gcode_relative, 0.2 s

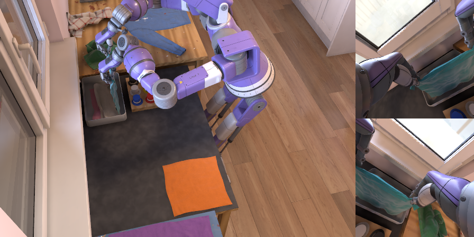R 560 -197 232, 0 0 -100, 100 -1 0, 0, tips 13 38 125, 21 47 125, 4 48 125, -13 47 122. L 562 -19 234, 0 0 -100, -100 2 0, 0, tips 14 -38 126, 21 -49 125, 4 -47 125, -13 -47 122. Base. Camera 516 1191 1392, -14 -61 -78, -97 22 -1

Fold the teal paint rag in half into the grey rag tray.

T1 G91 G1 X7.8 Y-0.1 Z-9.5 A0.3 B-0.8 C0.0 S0.0
T2 G91 G1 X7.7 Y-0.2 Z-9.9 A0.1 B-0.8 C0.5 S0.0
